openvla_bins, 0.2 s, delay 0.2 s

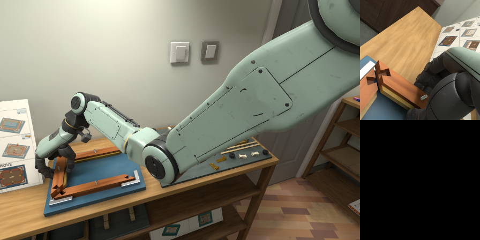R -412 175 688, -6 84 53, -93 15 -34, 30, tips 19 32 148, 30 81 150, 8 81 149, -14 52 67. Base. Camera 588, 5 -85 -52

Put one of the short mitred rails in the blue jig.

129 131 130 128 128 128 33 128 128 128 128 128 128 128 128 128 128 128 128 128 128 128
